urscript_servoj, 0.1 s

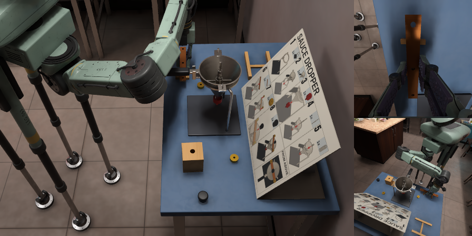R joints 13 114 -80 117 114 -94 170, 499 293 928, 5 -10 -99, 90 43 0, 21. Torso joints 604. Base. Camera 934 -579 1859, -29 54 -79, 90 44 -3
servoj([0.2227, 1.9846, -1.4014, 2.0389, 1.9938, -1.6362, 2.9680])
rq_move(210)
set_torso([0.604])
set_base([0.000, 0.000, 0.0000])

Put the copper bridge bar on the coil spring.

servoj([0.2511, 1.9905, -1.3215, 2.0192, 2.0101, -1.6944, 2.7489])
rq_move(226)
set_base([0.000, 0.000, 0.0005])
